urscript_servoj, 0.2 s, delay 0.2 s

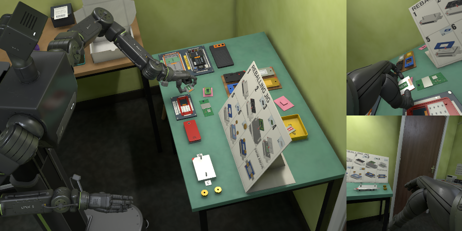R joints -52 18 -7 135 -22 -9 66, 302 -150 111, 52 50 -70, 85 -29 43, 81, tips 13 -10 103, 18 89 104, 3 90 105, -11 90 102, -24 88 86. L joints 7 79 -45 108 -4 -42 117, 466 442 84, 34 -7 -94, -79 -57 -25, 18, tips 14 -18 91, 14 -59 92, 5 -38 52, -8 -35 47, -18 -35 43. Torso joints 803. Base. Camera 752 -913 1404, -18 66 -73, 98 16 -10
servoj([-0.9079, 0.3206, -0.1187, 2.3529, -0.3868, -0.1592, 1.1554]) # right
rq_move(0) # right
set_thumb([0.013, -0.010, 0.103]) # right
set_index([0.018, 0.089, 0.104]) # right
set_middle([0.003, 0.090, 0.105]) # right
set_ring([-0.011, 0.090, 0.102]) # right
set_little([-0.024, 0.088, 0.086]) # right
servoj([0.1187, 1.3726, -0.7923, 1.8770, -0.0716, -0.7377, 2.0351]) # left
rq_move(197) # left
set_thumb([0.014, -0.018, 0.091]) # left
set_index([0.014, -0.059, 0.092]) # left
set_middle([0.005, -0.038, 0.052]) # left
set_ring([-0.008, -0.035, 0.047]) # left
set_little([-0.018, -0.035, 0.043]) # left
set_torso([0.803])
set_base([0.000, 0.000, 0.0000])

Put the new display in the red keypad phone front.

servoj([0.1687, 1.4078, -0.8699, 1.7850, 0.2092, -0.4444, 1.7866]) # left
rq_move(245) # left
set_thumb([0.014, -0.026, 0.089]) # left
set_index([0.015, -0.052, 0.089]) # left
set_little([-0.018, -0.034, 0.044]) # left
